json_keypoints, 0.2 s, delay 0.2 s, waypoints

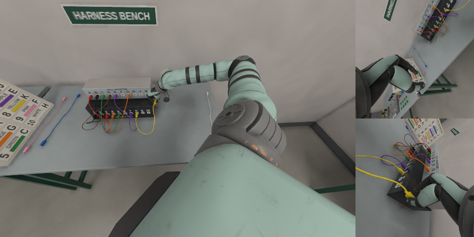R 477 -352 143, 9 -17 -98, 86 52 -1, 2, tips 13 28 104, 14 48 105, 5 37 54. L 500 325 353, 17 18 -97, -72 70 0, 15, tips 13 -20 104, 13 -59 105, 5 -36 62. Base. Head -49 51. Camera 57 -57 633, 39 -47 -79, -75 -66 2
{"right": {"points": [465.4, -331.5, 260.4, 467.4, -357.5, 142.7, 485.8, -346.4, 142.6], "thumb": [13.0, 28.3, 104.3], "index": [13.6, 47.6, 105.5], "middle": [5.4, 37.2, 53.8]}, "left": {"points": [478.8, 303.3, 468.8, 487.0, 337.2, 352.7, 512.1, 312.8, 352.6], "thumb": [13.4, -19.8, 103.9], "index": [12.8, -58.6, 105.2], "middle": [5.3, -36.0, 62.3]}, "base": [0.0, 0.0, 0.000], "head": [-0.852, 0.899]}

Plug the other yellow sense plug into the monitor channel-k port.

{"right": {"points": [514.3, -313.2, 277.4, 522.0, -337.2, 159.7, 537.0, -323.9, 159.7], "thumb": [14.1, 42.2, 99.4], "index": [15.5, 34.5, 100.1], "middle": [5.4, 38.1, 52.5]}, "left": {"points": [479.2, 305.3, 468.8, 486.7, 338.4, 352.3, 512.6, 313.2, 352.4], "thumb": [12.9, -19.2, 104.6], "index": [13.3, -58.2, 105.4], "middle": [5.3, -36.6, 62.1]}, "base": [-0.4, -0.6, 0.001]}
